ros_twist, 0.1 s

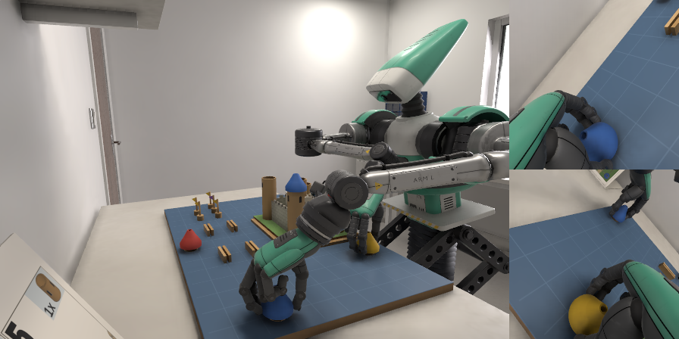R 364 227 41, 1 0 -100, 87 49 0, 51, tips 15 9 125, 24 74 126, 6 75 126, -10 40 66, -21 39 59. L 631 392 41, 0 0 -100, -98 20 0, 47, tips 15 -15 124, 24 -77 125, 7 -78 125, -10 -40 63, -21 -39 56. Base. Camera 753 832 347, -20 -96 -18, -98 21 -3

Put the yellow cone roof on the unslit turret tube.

right_twist: {linear: {x: 0.001, y: 0.001, z: 0.048}, angular: {x: 0.00, y: 0.00, z: 0.00}}
right_gripper: {position: 0.033}
right_thumb: {thumb_x: 0.001, thumb_y: 0.030, thumb_z: -0.001}
right_index: {index_x: 0.000, index_y: -0.017, index_z: -0.001}
right_middle: {middle_x: 0.000, middle_y: -0.018, middle_z: 0.000}
right_ring: {ring_x: 0.000, ring_y: 0.000, ring_z: -0.010}
right_little: {little_x: -0.001, little_y: 0.000, little_z: -0.010}
left_twist: {linear: {x: 0.000, y: 0.000, z: 0.000}, angular: {x: 0.00, y: 0.00, z: 0.00}}
left_gripper: {position: 0.032}
left_thumb: {thumb_x: 0.000, thumb_y: 0.000, thumb_z: 0.000}
left_index: {index_x: 0.000, index_y: 0.000, index_z: 0.000}
left_middle: {middle_x: 0.000, middle_y: 0.000, middle_z: 0.000}
left_ring: {ring_x: 0.000, ring_y: 0.001, ring_z: -0.014}
left_little: {little_x: 0.000, little_y: 0.000, little_z: 0.000}
cmd_vel: {linear: {x: 0.000, y: 0.000}, angular: {z: 0.00}}
